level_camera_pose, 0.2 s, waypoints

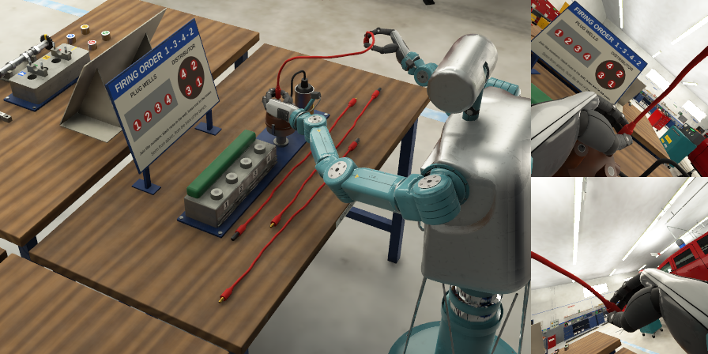R 318 1302 2309, -97 9 22, 13 -59 80, 11, tips 15 33 124, 24 60 126, 7 60 126. L 23 1363 2095, -1 11 99, 100 2 1, 11, tips 16 -34 124, 24 -60 126, 8 -60 125. Base. Camera 2339, -1 63 78, 100 1 0
R579826827403509522513441580011t500500500i500500500m500500500 L506841774499511599600502501011t500500500i500500500m500500500 B500500500

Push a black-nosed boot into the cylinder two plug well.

R579826827403509522513441580000t502527489i497487495m498484492 L506842774499511599600502501000t502473489i497513495m497517491
